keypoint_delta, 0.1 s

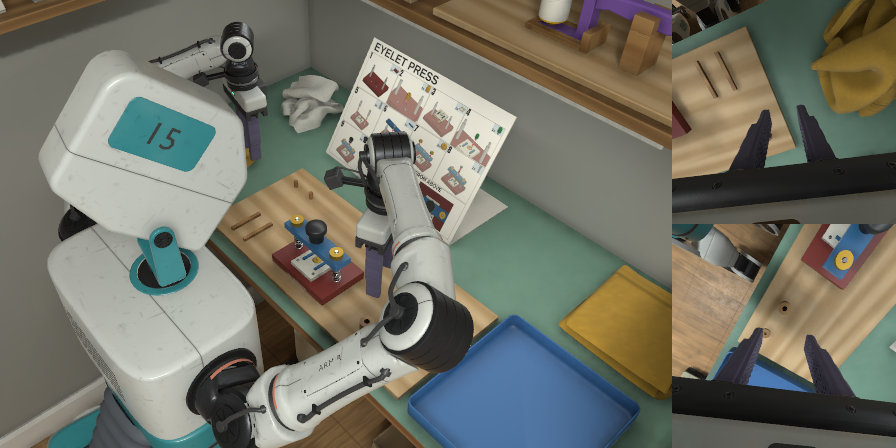R 71 852 768, -1 100 0, 42 0 91, 60. L -194 906 1195, 1 100 0, -47 0 88, 37. Base. Camera 1031, 0 69 72, 100 1 0

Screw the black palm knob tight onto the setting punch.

done
